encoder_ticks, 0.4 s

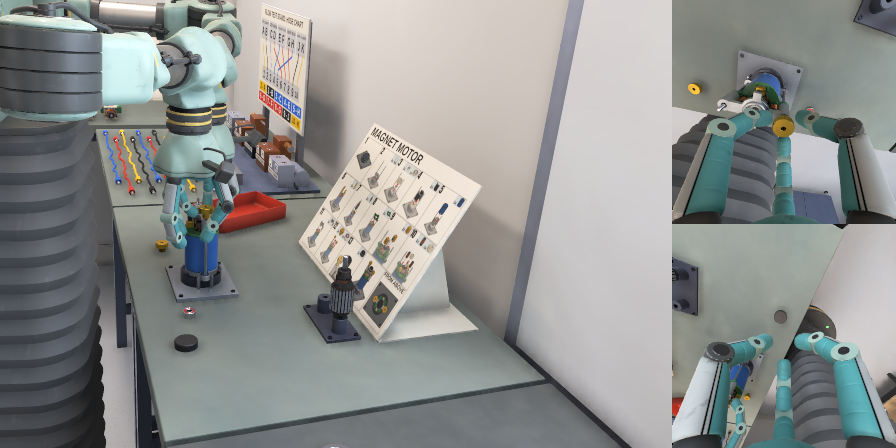R joints 99 60 -101 130 -121 101 37, 378 -269 1000, 0 0 -100, -100 -2 0, 30, tips 0 -23 147, 20 11 147, -19 11 146. L joints 91 5 -98 102 -121 99 32, 403 -62 964, 0 0 -100, 82 -57 0, 31, tips 0 24 147, 20 -12 146, -20 -12 147. Torso joints 415. Base. Camera 391 -1198 1378, 19 91 -36, 98 -18 8
3173,2726,894,3527,676,3200,2474,30,0,-23,147,20,11,147,-19,11,146,3081,2100,936,3212,670,3173,2417,31,0,24,147,20,-12,146,-20,-12,147,415,0,0,2048

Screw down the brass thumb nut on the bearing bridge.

3175,2726,894,3527,677,3201,2473,30,0,-22,146,20,11,147,-19,11,146,3014,2106,1017,3213,564,3291,3050,31,0,24,147,19,-12,146,-20,-12,147,414,0,0,2048
